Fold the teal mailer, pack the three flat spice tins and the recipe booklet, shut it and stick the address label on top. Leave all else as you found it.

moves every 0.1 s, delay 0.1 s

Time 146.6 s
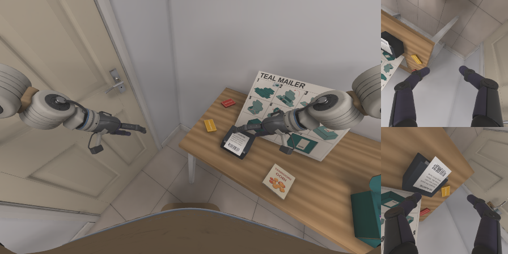C552 R555595319461585535408463488095t500444646i500555647e631523271 L448595319540585535408538513060t500539646i500461647e371525273 E500552

B525544529
B520537524
B516528518
B511519512
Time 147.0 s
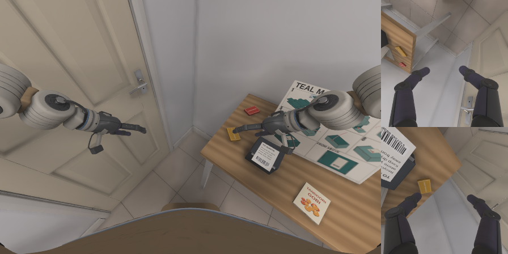C552 R555595319461585535408463488095t500444646i500555647e631523271 L448595319540585535408538513060t500539646i500461647e372525273 E500552

B505508506
hold
hold
hold
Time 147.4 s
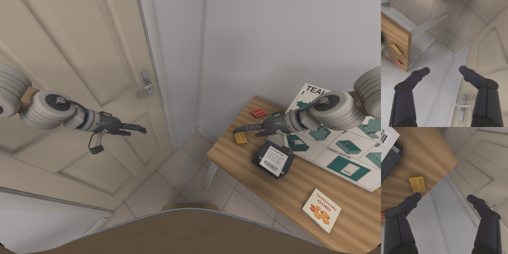C552 R555595319460585536408462488095t500444646i500555647e630523271 L448595319540585536408538513060t500539646i500461647e371525274 E500552

hold
hold
hold
hold
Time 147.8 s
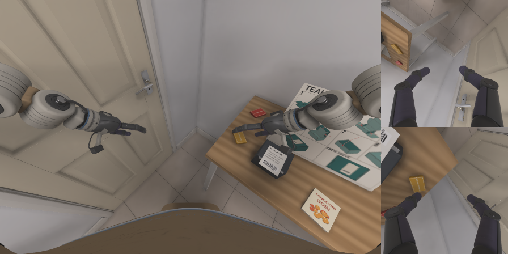C552 R555595319461585535408463488095t500444646i500555647e630523272 L447595320540585535408538513060t500539646i500461647e371525273 E500552

hold
hold
hold
R503504505499500496500t500509500i500491500
R507511511498501492500t500503500i500496500
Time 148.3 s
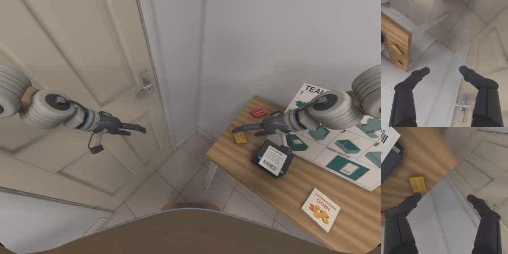C552 R555595319461585535408463488094t500444646i500555647e629523273 L447595320540585536408538513060t500539646i500461647e371525273 E500552

R510518518497501488500t500507500i500488500
R513523523496501485500t500506500i500495500
R514525526495502483500t500501500i500496500
R515525525495502482500t500499500i500499500
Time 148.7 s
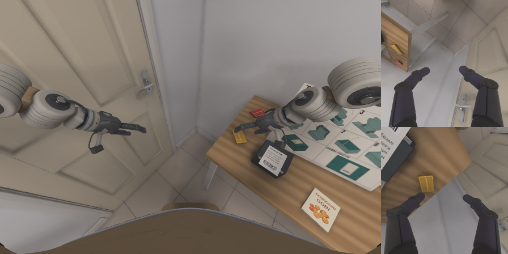C552 R560604328478593531403480490075t500453646i500545647e619522285 L447595320540585535408538513060t500539646i500461647e371525273 E500552

R512521521497502485500t500501500
R510517516498501488500t500499500i500498500
R506508509499501493500t500507500i500488499
Rt500502500i500499500
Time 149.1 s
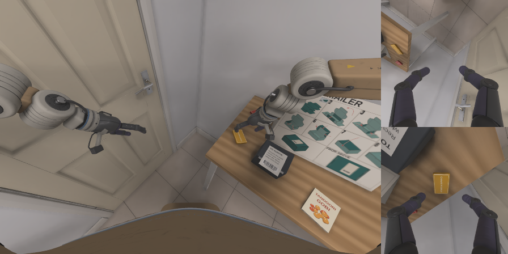C552 R566613336497597526400499493075t500452646i500544647e609523292 L447595319540585535408538513060t500539646i500461647e371525273 E500552

Ri500503500
Rt500499500
R500500499t500501500i500502500
R500508503497500500500t500501500
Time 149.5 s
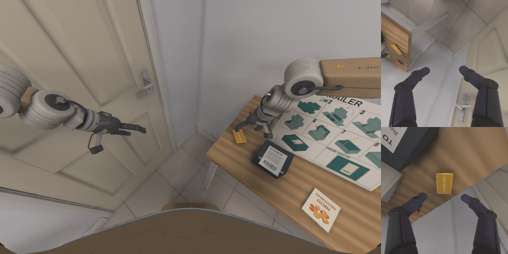C552 R566613337499597526400500493072t500455646i500544647e608524293 L447595320540585536408538513060t500539646i500461647e371525273 E500552

R500517507493499500500
R500527511490499500500e476513514
R500533512489499499500
R501529509492500499500
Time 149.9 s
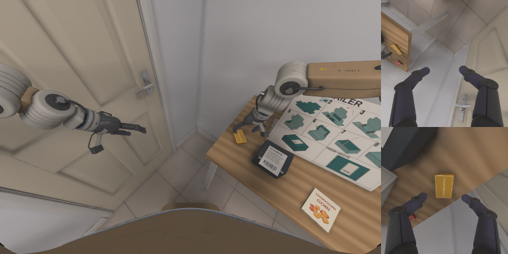C552 R566623340499599514400500492071t500456646i500544647e599529298 L447595320540585536408538513060t500539646i500461647e371525273 E500552

R500522503496500500500
R501516500
R501514499
R501512499
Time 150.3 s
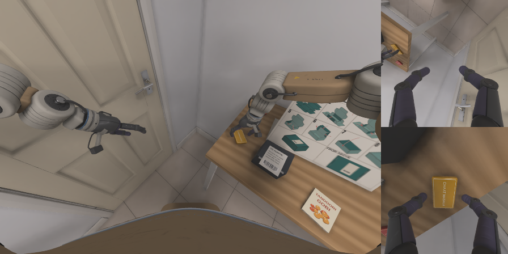C552 R566632342499600508400500492071t500456646i500544647e595535300 L447595319540585536408538513060t500539646i500461647e371525273 E500552

R500508499
R501504499
hold
hold
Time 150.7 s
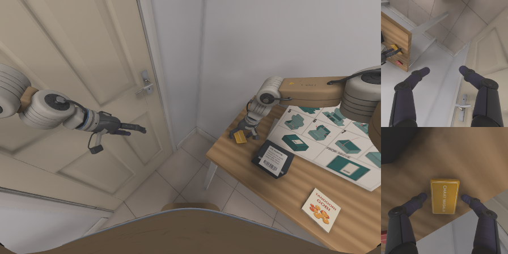C552 R566636342499600508400500492071t500456646i500544647e595537300 L447595319540585535408538513060t500539646i500461647e371525273 E500552

hold
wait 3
R501498498
hold
hold
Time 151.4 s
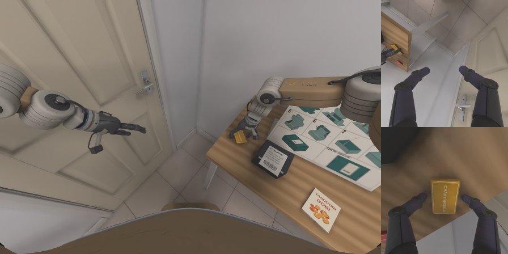C552 R566636342499600509400500492071t500456646i500544647e595536300 L447595319540585535408538513060t500539646i500461647e371525273 E500552

hold
Rt500505500i500495500
hold
Rt500505500i500495500
Rt500505500i500495500
Rt500505500i500495500
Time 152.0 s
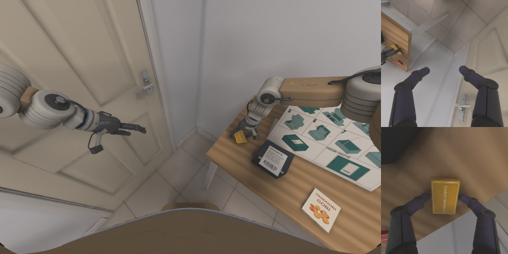C552 R566636342499600509400500492059t500462646i500538647e595536300 L447595319540585535408538513060t500539646i500461647e371525273 E500552

Rt500505500i500495500
Rt500505500i500495500
Rt500502500i500499500
Rt500506499i500491499
Rt500512497i500481496
Rt500517496i500474493
Rt500517496
Rt500518495i500474492
hold
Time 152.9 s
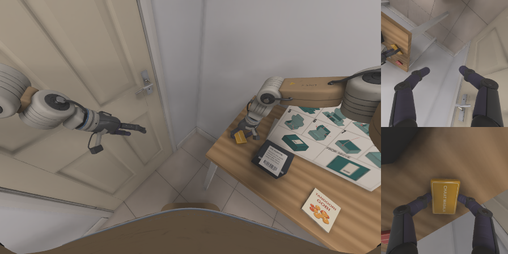C552 R566636342499600509400500492049t500468646i500533646e595537300 L447595319540585535408538513060t500539646i500461647e371525273 E500552

hold
R500494499
R500489499
R500480498
R501471497
R500465497
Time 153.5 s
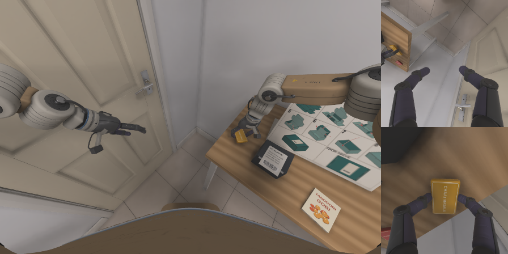C552 R566630342499600509400500492049t500468646i500533646e597532299 L447595319540585535408538513060t500539646i500461647e371525273 E500552

R499465495501500501500
R496464488504500505500
R492464479506500510500e533482481
R489466472508500514500
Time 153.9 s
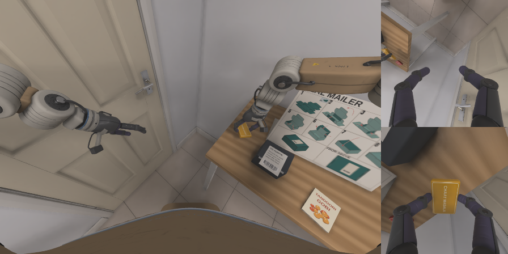C552 R565615339494599513400495492049t500468646i500533646e607524294 L447595319540585535408538513060t500539646i500461647e371525273 E500552

R487467468510500516500
R486468466511500517500
R487470467510500517500
R488474472509500515500
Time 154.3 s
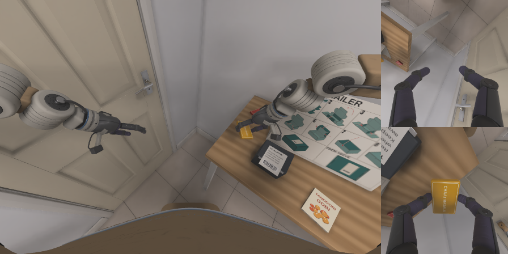C552 R558602326473592528404475490049t500468646i500533646e624523279 L447595320540585535408538513060t500539646i500461647e371525273 E500552

R490479478507500512500
R494488487504500507500
hold
R499499499
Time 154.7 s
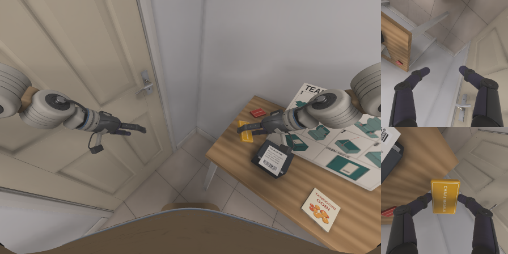C552 R554595320461585536408463487049t500468646i500533646e630524272 L447595320540585535408538513060t500539646i500461647e371525274 E500552

hold
B500500499
B498499493
B494497480
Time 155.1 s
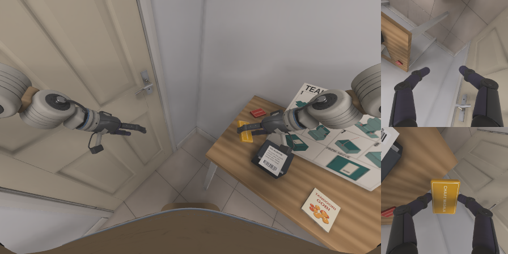C552 R554595319461585535408462487049t500468646i500533646e631524271 L447595320540585535408538513060t500539646i500461647e371525274 E500552

B490496465
B487495451
B484493441
B481492433
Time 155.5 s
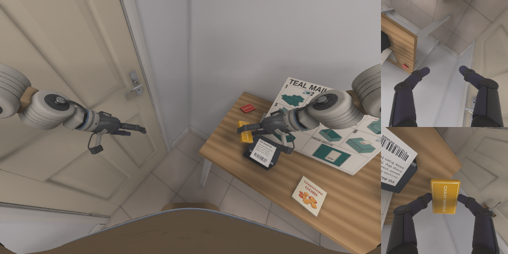C552 R554595319461585535408463487049t500468646i500533646e632524268 L447595319540585535408538513060t500539646i500461647e373525275 E500552

B480492428
B479492425
B480492427
B481492433
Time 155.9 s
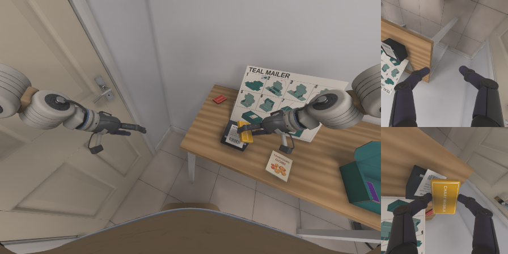C552 R554595319460585536408462487049t500468646i500533646e632524267 L447595320540585535408538513060t500539646i500461647e372525276 E500552

B483493439
B486494448
B490495462
B494497477
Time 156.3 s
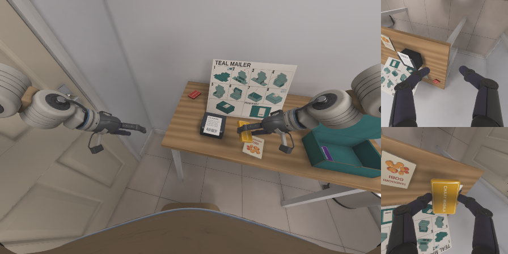C552 R554595320460585536408462487049t500468646i500533646e630524271 L447595320540585536408538513060t500539646i500461647e371525275 E500552

B498499489
B504498489
B512496479
B519493464
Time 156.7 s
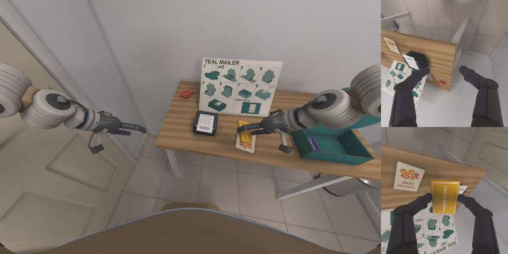C552 R555595320461585536408463487049t500468646i500533646e631524273 L448595320540585536408538513060t500539646i500461647e372525277 E500552

B526490451
B532487440
B536485432
B538484428
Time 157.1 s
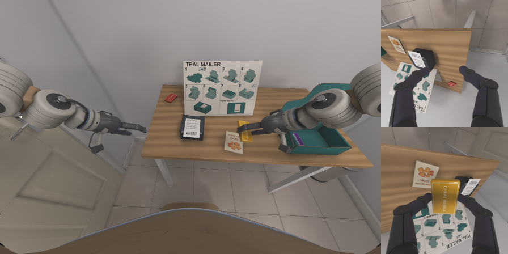C552 R555595320461585535408463488049t500468646i500533646e632524271 L448595320540585535408538513060t500539646i500461647e373525279 E500552

B539483426
B539483427
B535485432
B530488441
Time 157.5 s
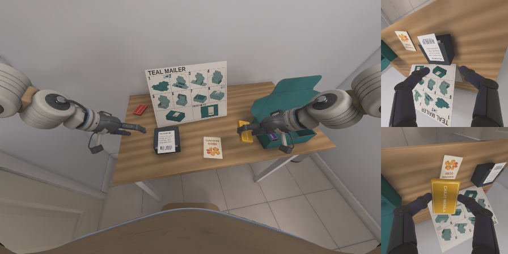C552 R554595319461585535408462488049t500468646i500533646e632524270 L447595320540585535408538513060t500539646i500461647e373525278 E500552

B525490452
B520492464
B512495479
hold
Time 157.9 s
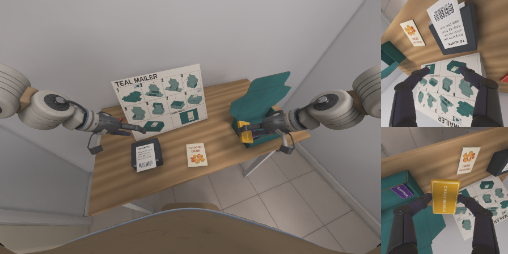C552 R554595319460585536408462487049t500468646i500533646e630524271 L447595319540585535408538513060t500539646i500461647e371525274 E500552

hold
hold
hold
hold
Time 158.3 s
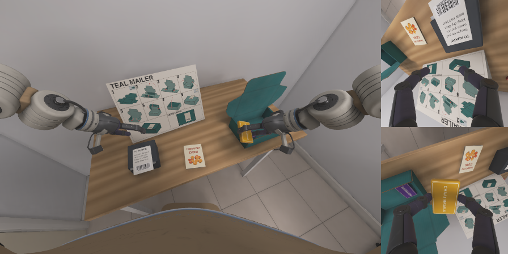C552 R554595319461585536408463487049t500468646i500533646e630524272 L447595320540585536408538513060t500539646i500461647e371525274 E500552

hold
hold
hold
R500498498
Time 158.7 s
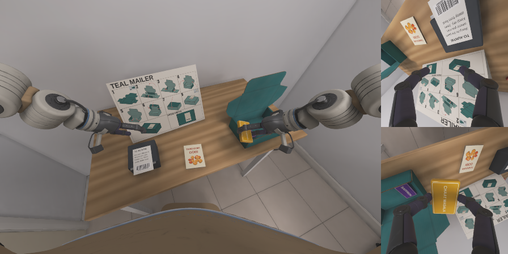C552 R554595319461585535408462487049t500468646i500533646e630524272 L447595320540585535408538513060t500539646i500461647e371525273 E500552

hold
Lt500504500i500497500
L493501502501500501500t500506500i500494500
L485504507501500503500
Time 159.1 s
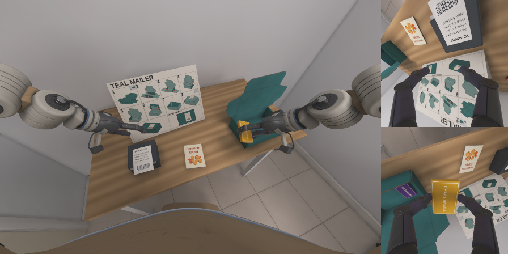C552 R554595319460585535408462487049t500468646i500533646e630524272 L446595320539585536408537513066t500542646i500459647e370525273 E500552

L474508512502500505500t500503500
L465510517503500506500
L460511519503500506500
L459512520503500507500
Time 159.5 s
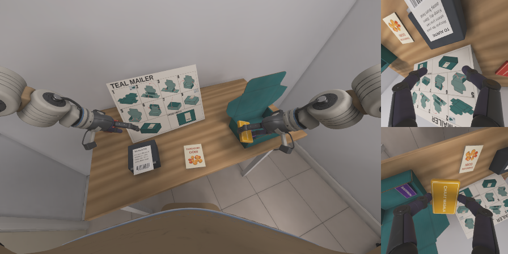C552 R554595319460585535408462487049t500468646i500533646e630524272 L433600327533586538406530514072t500545646i500456647e367528268 E500552

L460512520504500508500
L460512520504500508500
L459512520503499507500
L460512520503499507500e500503500
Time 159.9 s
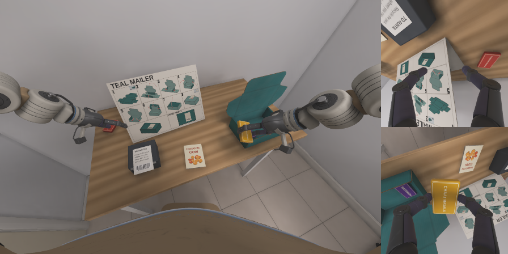C552 R554595319461585535408462487049t500468646i500533646e630524272 L415606336524587542403519516072t500545646i500456647e365531265 E500552

L460512520504500508500e501502502
L461511520504500508500e501503503
L461512519504500507500e502505504
L461512519504500507500e503504505
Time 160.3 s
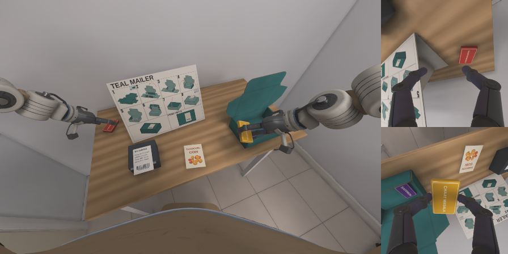C552 R554595319461585535408462487049t500468646i500533646e630524272 L398612346515587546402508517072t500545646i500456647e366532266 E500552

L466510517503499507500
L472507514503499506500
L485503508
hold
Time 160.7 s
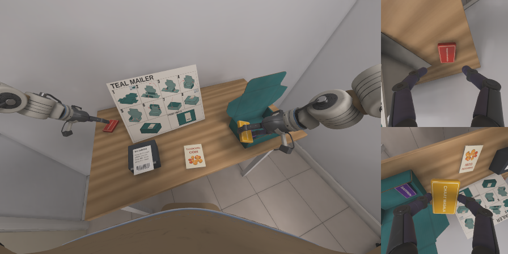C552 R554595319461585535408463487049t500468646i500533646e630524272 L386615352509587549401501517072t500545646i500456647e367534267 E500552

L500498499
hold
L501499499
L502505503497500501500t500496500i500505500
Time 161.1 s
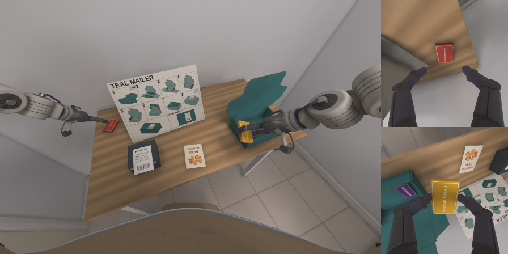C552 R554595319461585535408463487049t500468646i500533646e630524272 L386615352508586549401500516072t500545646i500456647e367534267 E500552

L502512509494499501500t500499500i500501500
L502522516491499502500
L502530520488498502500
L503527516491498502500
